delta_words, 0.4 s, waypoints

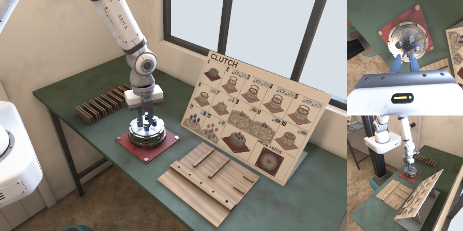R -89 564 679, -1 100 0, 92 1 39, 22. Camera 672, 0 62 78, 100 -1 0

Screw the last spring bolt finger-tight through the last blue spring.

R left 8 up 38 near 9 open 38
